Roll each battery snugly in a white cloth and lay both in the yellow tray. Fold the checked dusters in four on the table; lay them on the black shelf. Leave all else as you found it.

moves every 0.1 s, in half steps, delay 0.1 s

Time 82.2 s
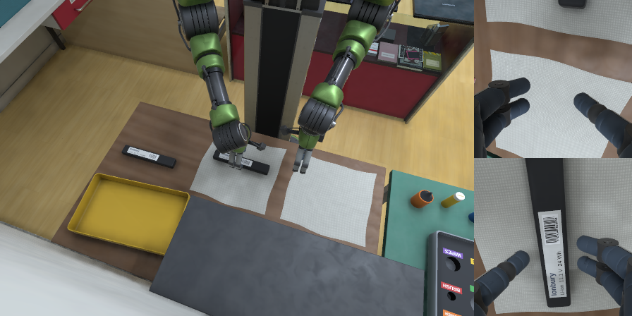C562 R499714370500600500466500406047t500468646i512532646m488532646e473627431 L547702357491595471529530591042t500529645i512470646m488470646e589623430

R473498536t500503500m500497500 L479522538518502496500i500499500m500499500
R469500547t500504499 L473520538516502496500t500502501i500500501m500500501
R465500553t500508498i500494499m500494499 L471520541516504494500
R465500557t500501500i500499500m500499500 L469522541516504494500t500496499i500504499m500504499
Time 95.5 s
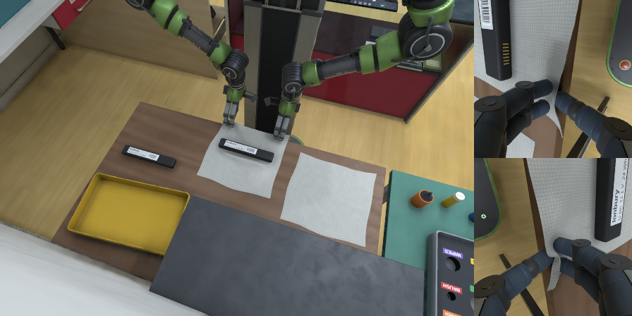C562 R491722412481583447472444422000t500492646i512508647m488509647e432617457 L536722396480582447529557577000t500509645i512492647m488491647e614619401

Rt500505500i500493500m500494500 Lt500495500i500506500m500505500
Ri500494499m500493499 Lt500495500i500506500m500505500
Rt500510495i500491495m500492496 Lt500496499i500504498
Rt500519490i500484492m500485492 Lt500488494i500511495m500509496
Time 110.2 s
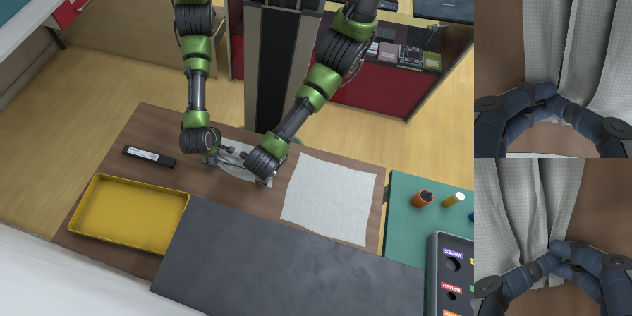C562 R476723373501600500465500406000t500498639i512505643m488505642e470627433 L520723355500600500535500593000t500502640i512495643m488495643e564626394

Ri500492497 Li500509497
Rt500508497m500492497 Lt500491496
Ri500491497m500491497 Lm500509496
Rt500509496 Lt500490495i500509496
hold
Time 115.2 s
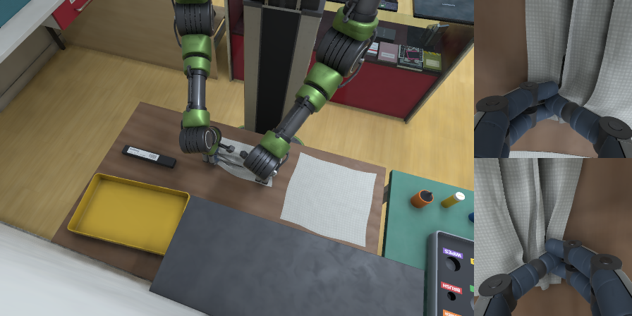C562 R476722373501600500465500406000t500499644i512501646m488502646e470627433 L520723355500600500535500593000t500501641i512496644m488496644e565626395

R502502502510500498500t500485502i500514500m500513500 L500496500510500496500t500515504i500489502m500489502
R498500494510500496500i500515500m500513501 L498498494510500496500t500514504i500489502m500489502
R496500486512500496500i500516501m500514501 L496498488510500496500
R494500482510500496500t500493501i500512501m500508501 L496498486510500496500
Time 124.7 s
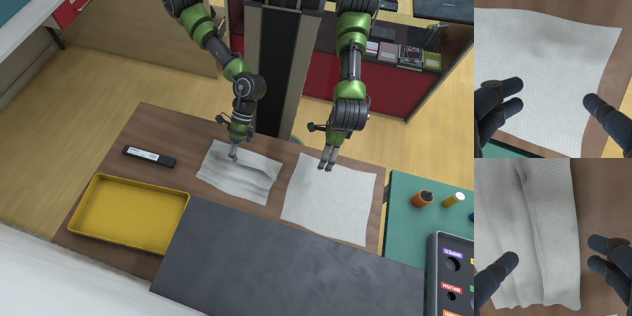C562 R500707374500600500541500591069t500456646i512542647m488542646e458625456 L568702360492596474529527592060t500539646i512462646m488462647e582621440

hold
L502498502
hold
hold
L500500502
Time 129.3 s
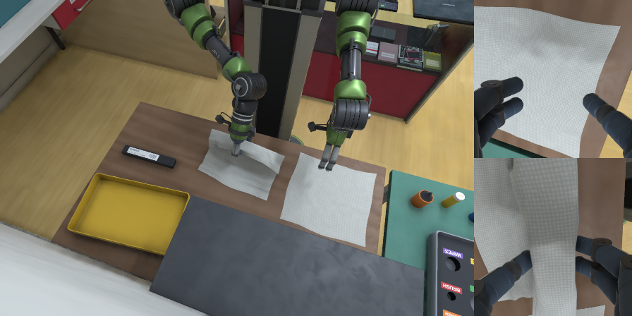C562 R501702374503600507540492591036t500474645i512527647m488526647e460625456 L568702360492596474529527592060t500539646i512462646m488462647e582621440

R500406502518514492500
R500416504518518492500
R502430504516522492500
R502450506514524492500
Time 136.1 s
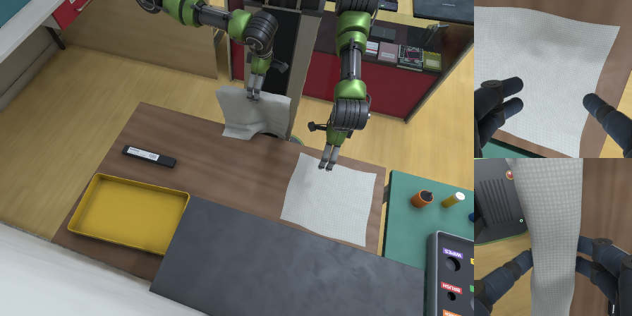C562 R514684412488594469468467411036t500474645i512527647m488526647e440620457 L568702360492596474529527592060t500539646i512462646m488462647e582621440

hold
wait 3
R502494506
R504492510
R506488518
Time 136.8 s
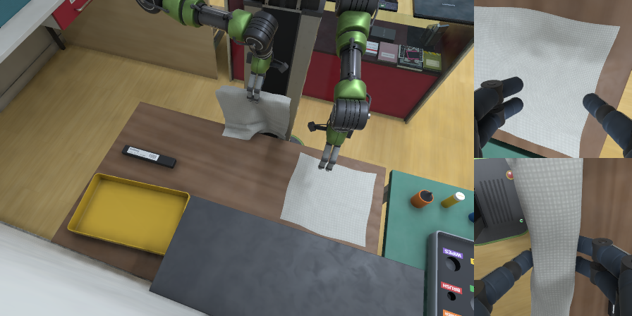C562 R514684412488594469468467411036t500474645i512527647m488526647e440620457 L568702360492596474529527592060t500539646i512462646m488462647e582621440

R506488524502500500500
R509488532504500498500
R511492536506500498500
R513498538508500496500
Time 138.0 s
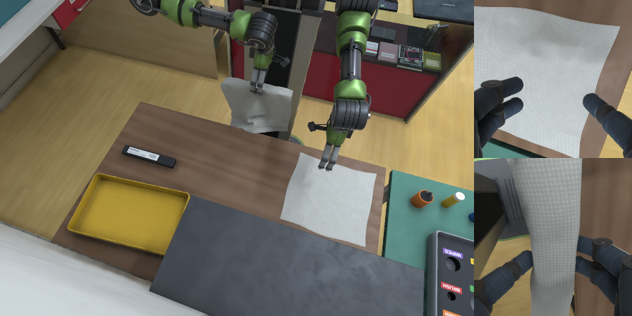C562 R517688424493598479467478408036t500474645i512527647m488526647e438620454 L568702360492596474529527592060t500539646i512462646m488462647e582621440

R500522496
hold
R500506500502500500500
hold
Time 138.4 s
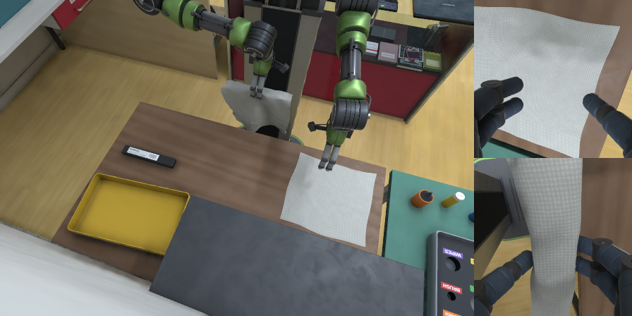C562 R517692424494598483466481408036t500474645i512527647m488526647e439620456 L568702360492596474529527592060t500539646i512462646m488462647e582621440

hold
R500498500
hold
R500498500
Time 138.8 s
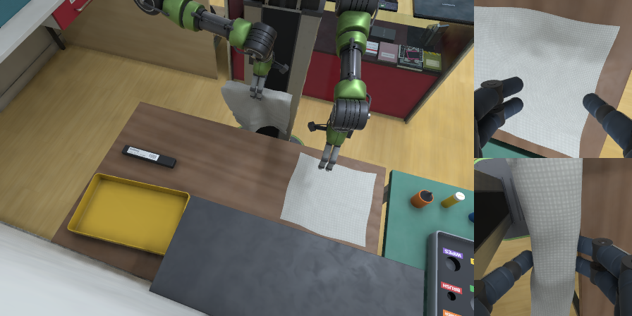C562 R517693424494598483466482408036t500474645i512527647m488526647e440621456 L568702360492596474529527592060t500539646i512462646m488462647e582621440

hold
hold
hold
hold
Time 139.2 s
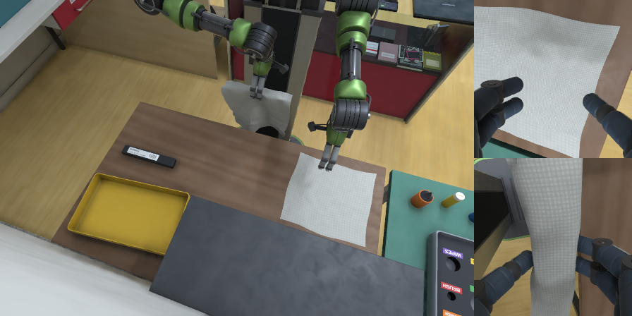C562 R517693423494598483466482408036t500474645i512527647m488526647e440621456 L568702360492596474529527592060t500539646i512462646m488462647e582621440

hold
hold
hold
hold
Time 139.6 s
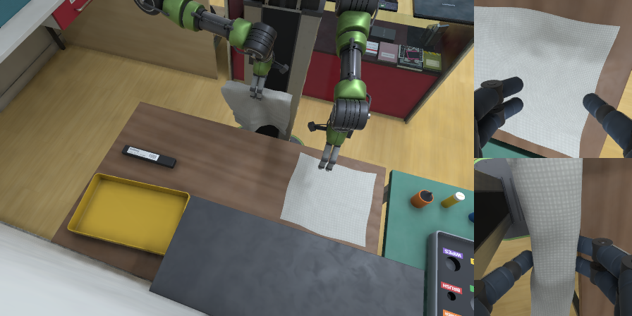C562 R517693423494598483466482408036t500474645i512527647m488526647e440621456 L568702360492596474529527592060t500539646i512462646m488462647e582621440

hold
hold
hold
hold
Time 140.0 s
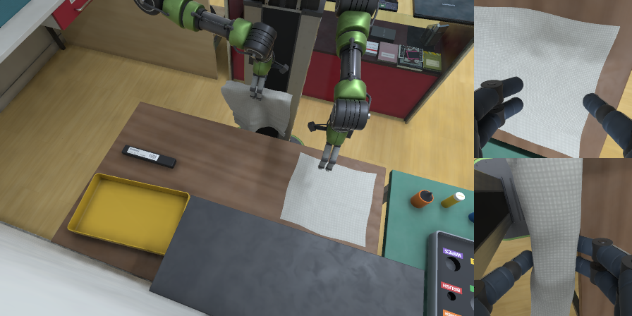C562 R517693423494598483466482408036t500474645i512527647m488526647e440621456 L568702360492596474529527592060t500539646i512462646m488462647e582621440

hold
hold
hold
hold
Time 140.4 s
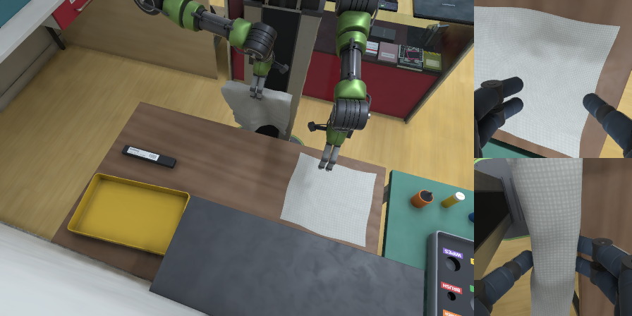C562 R517693423494598483466482408036t500474645i512527647m488526647e440621456 L568702360492596474529527592060t500539646i512462646m488462647e582621440

hold
hold
hold
hold
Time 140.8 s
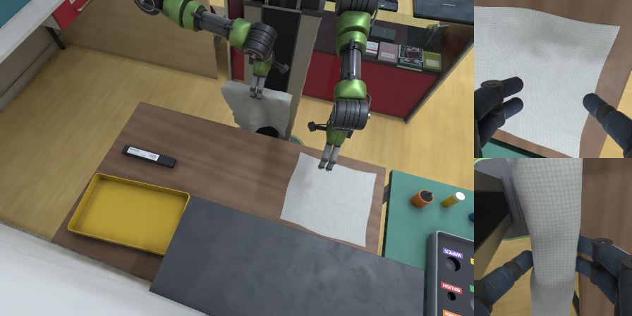C562 R517693423494598483466482408036t500474645i512527647m488526647e440621456 L568702360492596474529527592060t500539646i512462646m488462647e582621440

hold
hold
hold
hold
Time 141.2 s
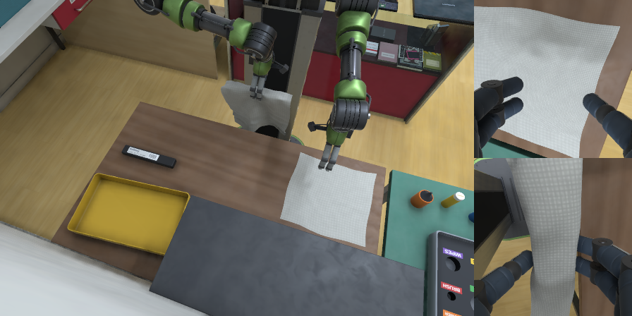C562 R517693423494598483466482408036t500474645i512527647m488526647e440621456 L568702360492596474529527592060t500539646i512462646m488462647e582621440

hold
hold
hold
R500504500
R500512498
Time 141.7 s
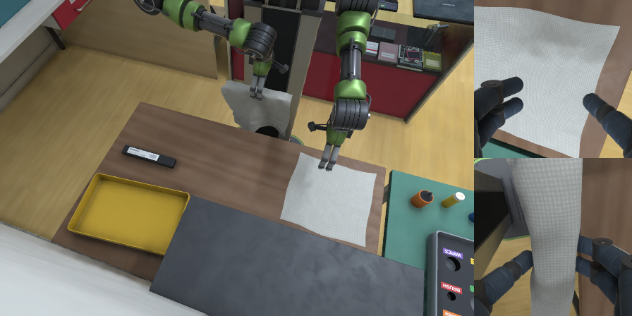C562 R517693423494598483466482408036t500474645i512527647m488526647e440621456 L568702360492596474529527592060t500539646i512462646m488462647e582621440

R498522496502500498500
R498530494504500498500
R498538492506500498500
R498542490506500498500
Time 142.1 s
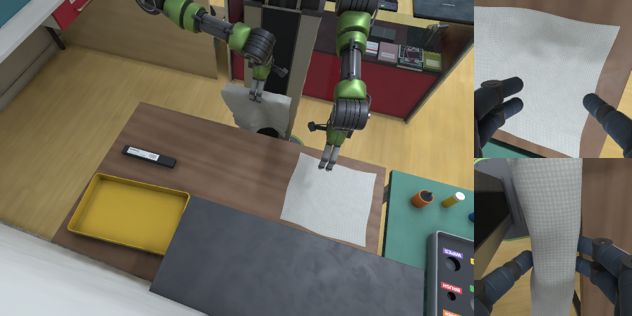C562 R517697423494599485466484407036t500474645i512527647m488526647e441621456 L568702360492596474529527592060t500539646i512462646m488462647e582621440

R496542486506500498500
R494540482506500498500
R494536480506500498500
R494534480
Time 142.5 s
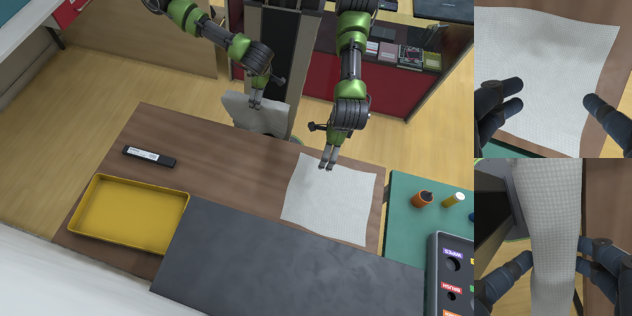C562 R516704420496599488466487407036t500474645i512527647m488526647e444622457 L568702360492596474529527592060t500539646i512462646m488462647e582621440

R494530478504500498500
R492528474504500498500
R489524468504500498500
R487522464504500498500
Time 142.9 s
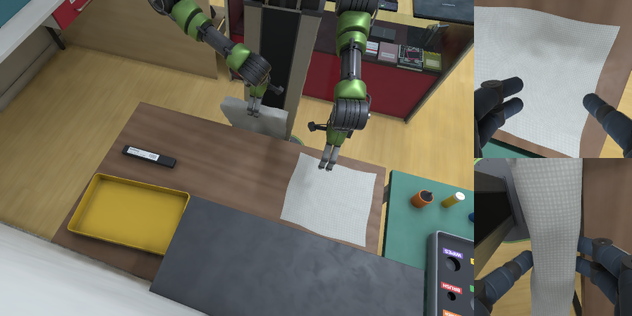C562 R515709417497600491466490406036t500474645i512527647m488526647e449623458 L568702360492596474529527592060t500539646i512462646m488462647e582621440

R487520460
R487520458504500500500
R487518456504500500500
R487516454
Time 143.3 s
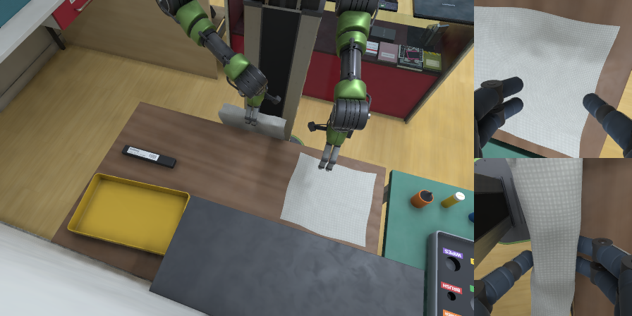C562 R513713410498600493466493406036t500474645i512527647m488526647e454624457 L568702360492596474529527592060t500539646i512462646m488462647e582621440

R485514456504500498500
R485510456
R485510458504500498500
R487508458504500500500
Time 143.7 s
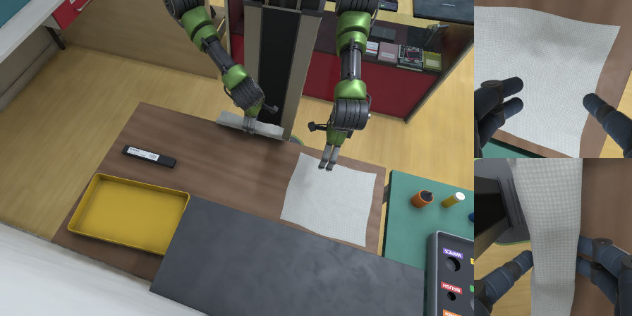C562 R511715403499600495466495406036t500474645i512527647m488526647e460625455 L568702360492596474529527592060t500539646i512462646m488462647e582621440

R487508456504500500500
R485508456504500500500
R485506456504498500500
R485506456504500500500
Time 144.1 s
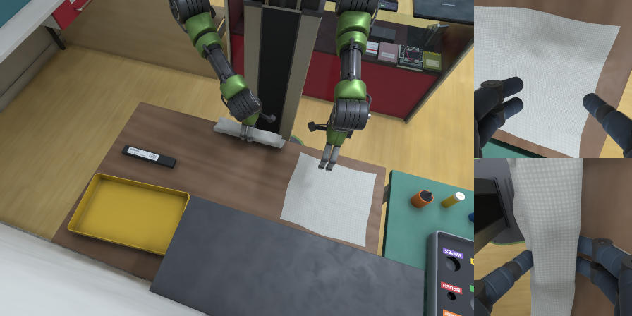C562 R508717396499600498466498406036t500474645i512527647m488526647e464626450 L568702360492596474529527592060t500539646i512462646m488462647e582621440

R485506456
R487506456502500500500
R487508458
R487508458
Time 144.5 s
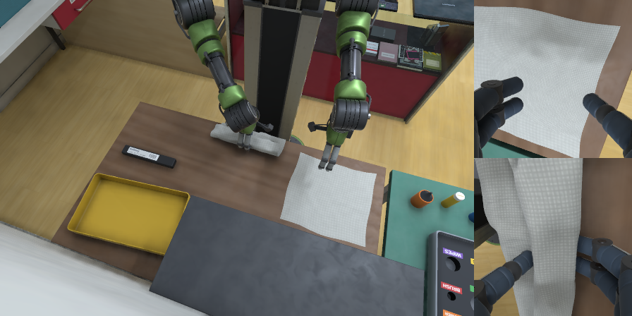C562 R506718388500600500466500406036t500474645i512527647m488526647e468627445 L568702360492596474529527592060t500539646i512462646m488462647e582621440

R485508458
R485508458
R487508460
R489508464
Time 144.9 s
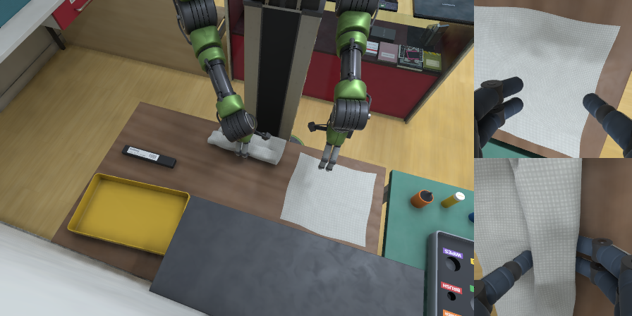C562 R504719381500600500466500406036t500474645i512527647m488526647e471627439 L568702360492596474529527592060t500539646i512462646m488462647e582621440

R492504472
R492504480
hold
hold
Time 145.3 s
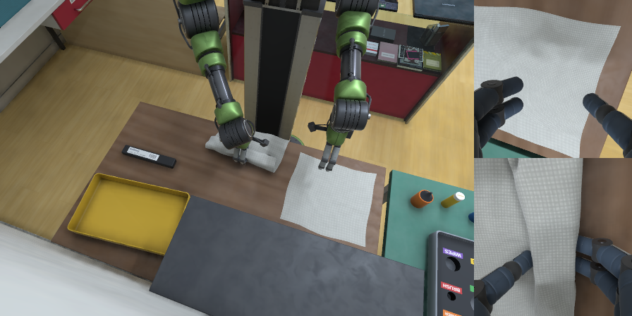C562 R502721377500600500466500406036t500474645i512527647m488526647e472627434 L568702360492596474529527592060t500539646i512462646m488462647e582621440

hold
hold
hold
hold
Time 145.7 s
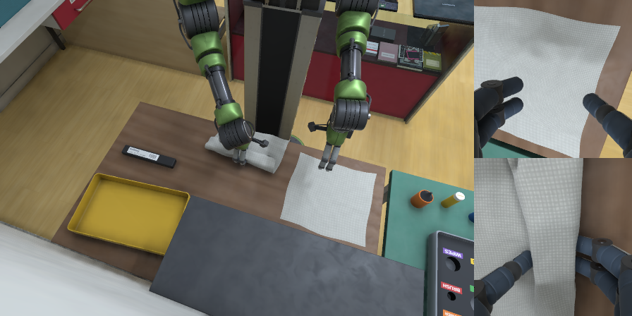C562 R502721376499600500466500406036t500474645i512527647m488526647e472627433 L568702360492596474529527592060t500539646i512462646m488462647e582621440

R500498500500500498500
hold
hold
hold
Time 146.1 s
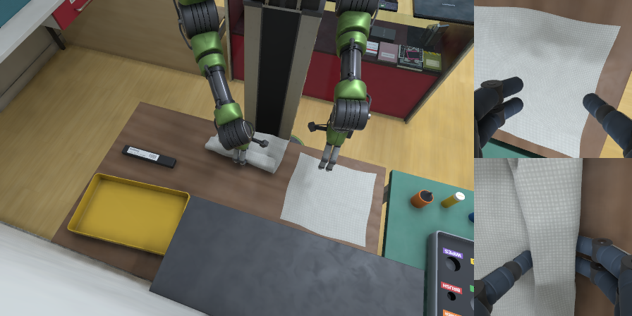C562 R502721376500600500466500406036t500474645i512527647m488526647e472627433 L568702360492596474529527592060t500539646i512462646m488462647e582621440

R500500502
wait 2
R498500496
R496500490
R494500484
R494500482
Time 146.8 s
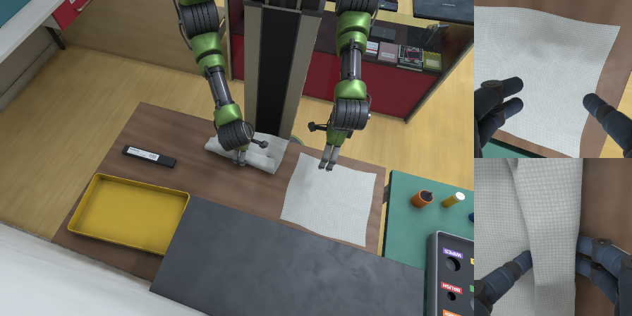C562 R502721375500600500466500406036t500474645i512527647m488526647e473627433 L568702360492596474529527592060t500539646i512462646m488462647e582621440

R494502480
R494502482
R496502488
hold
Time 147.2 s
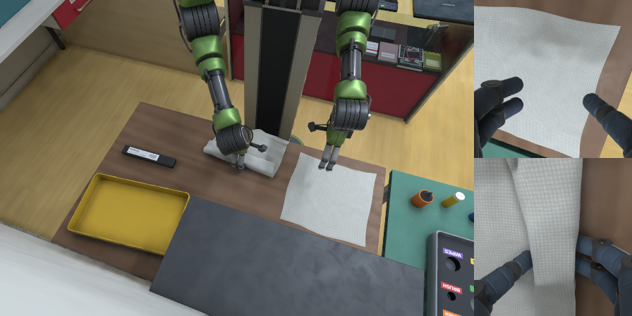C562 R501721372500600500466500406036t500474645i512527647m488526647e473627430 L568702360492596474529527592060t500539646i512462646m488462647e582621440

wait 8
R498500502t500516495i500485496m500487497
Rt500510497i500490497m500492498
Rt500498500i500500499m500502500
R500500502t500495500i500503499m500504500
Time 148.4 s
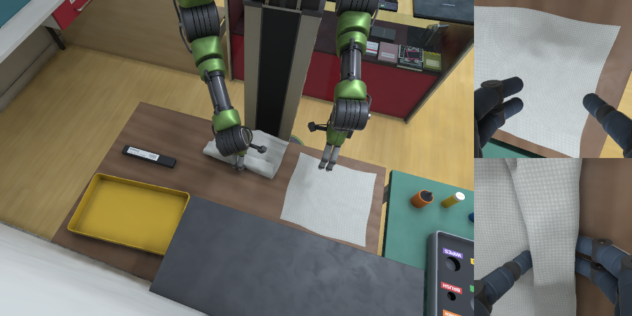C562 R501721371500600500466500406036t500473645i512527647m488526647e473626429 L568702360492596474529527592060t500539646i512462647m488462647e582621440

Rm500505500
Rt500496500i500503500
Rt500499500i500501500m500502500
hold
Rt500496500i500504500m500504500
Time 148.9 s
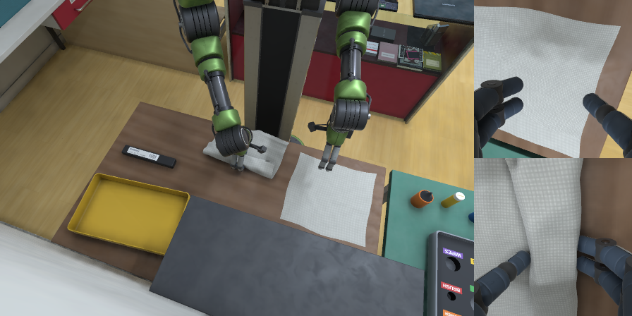C562 R501722371500600500466500406045t500469645i512530646m488530647e473626429 L568702360492596474529527592060t500539646i512462646m488462647e582621440

hold
Rm500503500
hold
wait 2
R500488502 L494502504t500499500
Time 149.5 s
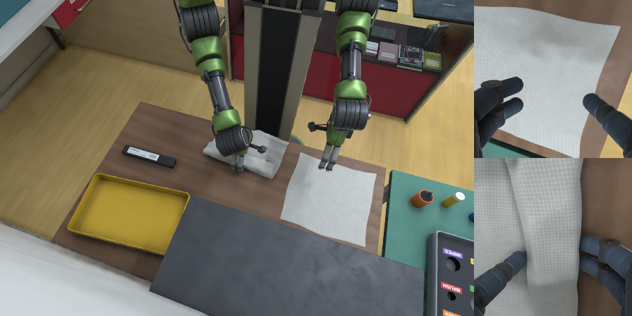C562 R501722371500600500466500406052t500465645i512534646m488534647e473626429 L568702360492596474529527592060t500539646i512462646m488462647e582621440

R500478502m500501500 L488504508504500500500i500501500m500501500
R498462502 L480510514506502498500t500496500i500503500m500503500
R498454504 L472514518510502498500t500498500m500502500
R496456506 L464518525512502496500t500495500i500504500m500504500
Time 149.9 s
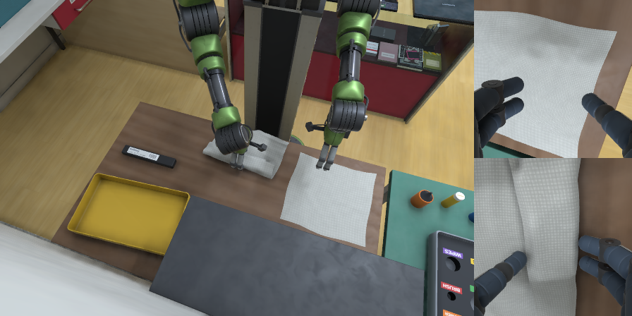C562 R501718371500600500466500406052t500465645i512534646m488534647e473627430 L566703361492597476530525592057t500537646i512464647m488464647e583621440

R494466512 L459518531512502496500t500499500i500501500m500501500
R490478518 L455518537512502496500m500501500
R486490526t500501500i500499500m500499500 L455518541512502498500t500500499i500501500m500501500
R481496538 L455518543512502498500t500499500
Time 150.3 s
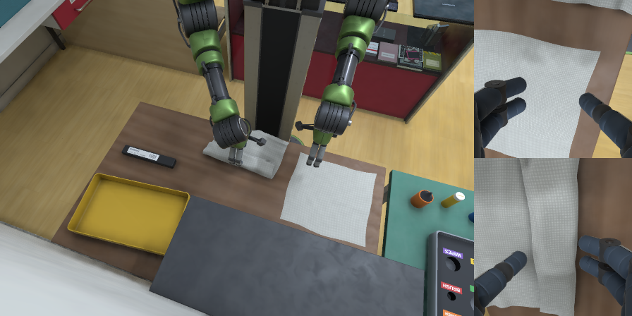C562 R500712373500600500466500406052t500465645i512534646m488534647e472627434 L559706366495598483531518593053t500535646i512465647m488465647e587622436

R475500546i500500501 L457518547512502498500
R473502558t500504500i500497500m500497500 L457516547512502498500t500496500i500503500m500503500
R471502563502500500500t500500501i500499500m500499500 L457516549510502498500t500499500i500501500m500501500
R473502566t500504500i500497500m500497500 L457516547510502498500i500501500m500501500
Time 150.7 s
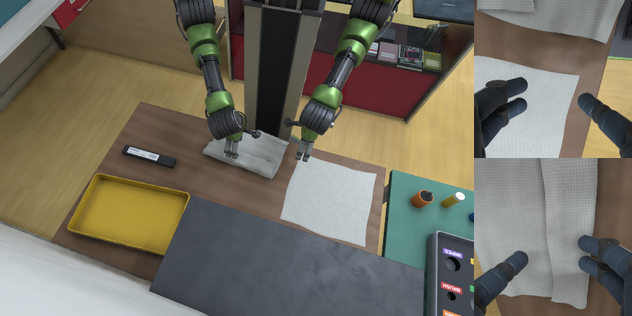C562 R496712381501600500466500406049t500467645i512532647m488533647e470627442 L552709373496599489533511594049t500533645i512467647m488467647e591622432

R473502566t500499500i500500501m500499500 L459516549510502498500t500499500i500501500m500501500
R479502566i500501500 L459516545510500498500t500500501
R483504564502500500500t500499500i500500499 L461518543510500498500t500499500
R489506562i500500499 L461518541510500498500m500501500
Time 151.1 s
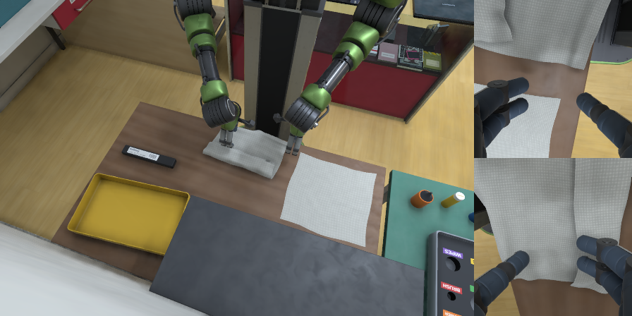C562 R492713392501600501466501406048t500467645i512532647m488531647e468626452 L545712381498600495533506594048t500533646i512468647m488468647e594623428

R493510562502500498500i500499500m500499500 L463520539510500498500t500499500
R497514560502500498500t500501500 L465520537510500498500i500501500m500501500
R499518560504500498500 L467520535510500498500
R501520558 L469518531508500498500
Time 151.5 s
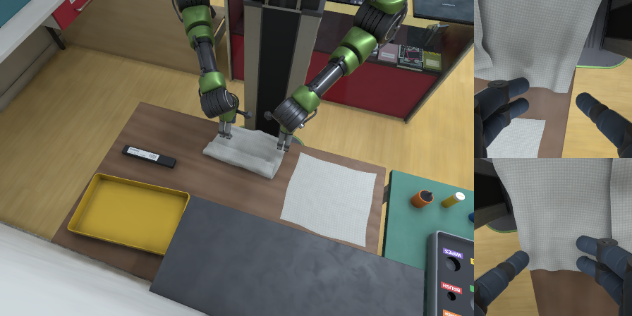C562 R491715401501600502466502406047t500467645i512531647m488531647e466625460 L539715387500600500533500594046t500532646i512468647m488468647e594624423

R501520552504500500500 L472516526508500498500i500501500m500501500
R503516544t500501500 L478514520
R503512532 L484510514
R502508520502500498500 L492506510502500500500
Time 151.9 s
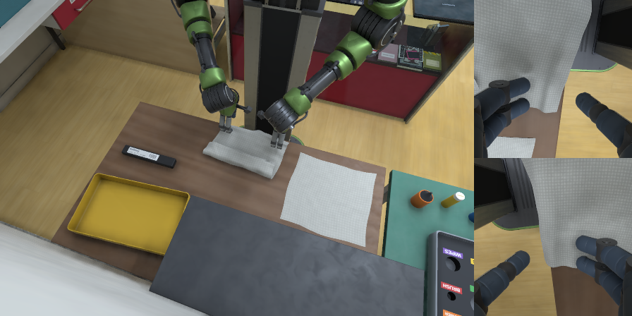C562 R491718410501600504466504406046t500468645i512531647m488531647e464624464 L535718391501600504534496594046t500532646i512469647m488469647e592625418

hold
hold
L500500500
hold
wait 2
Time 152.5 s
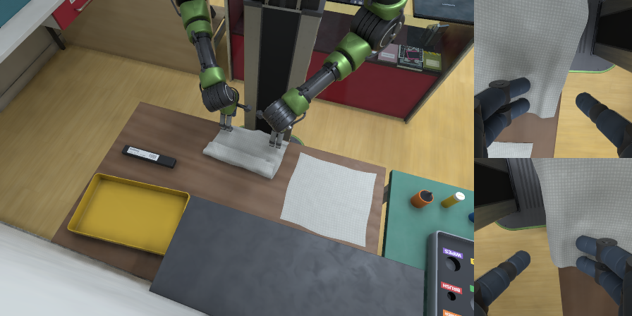C562 R491718411502600505466505406046t500468645i512531647m488531647e463623465 L534718392501600504534496594046t500532646i512469647m488469647e591625418

R502506504500500502500 L502506506502502498500
R506512508 L504514512
R508516510 L506518516
R506516508 L504518516
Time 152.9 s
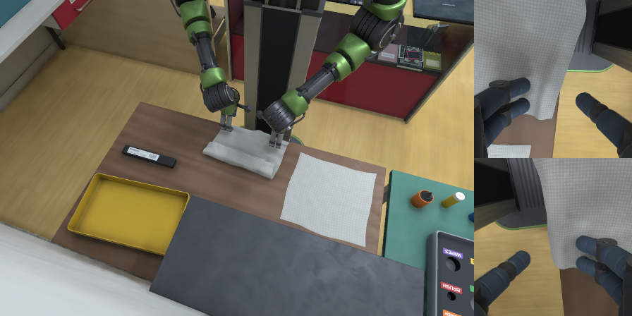C562 R491720412502600505466505406046t500468645i512531647m488531647e463623465 L535720393502600505534495594045t500532646i512469647m488469647e591625417

R504514506 L504516512
R502512504 L502512506
L502508504
R502504504 L502504506
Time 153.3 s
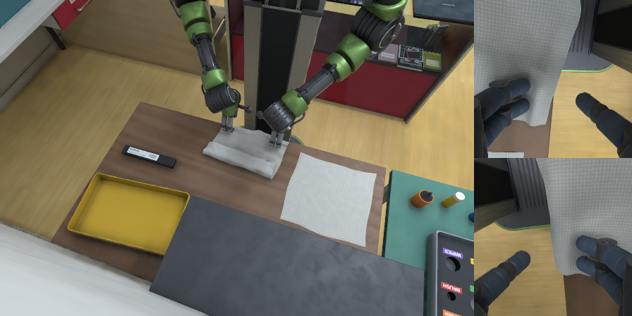C562 R492722413501600505466505406046t500468645i512531647m488531647e462624464 L535722395502600505534494594045t500532646i512469647m488469647e591625417

R502500506 L502500510
R502500508 L504500514
R502500510i500499500 L506500516
R504500510 L506500518
